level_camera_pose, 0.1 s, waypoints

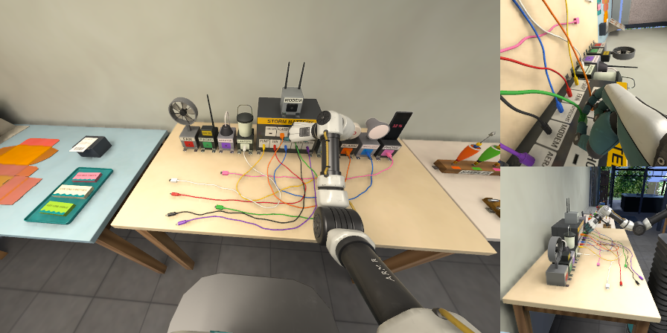R 193 466 595, 3 69 72, -100 2 3, 6, tips 18 32 107, 19 60 109, 6 45 62, -10 43 55, -22 42 51. Base. Camera 582, 0 74 68, 100 1 0
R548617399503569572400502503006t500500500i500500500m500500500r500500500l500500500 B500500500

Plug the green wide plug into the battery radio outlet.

R548616399502567574402488513000t501510495i502489494
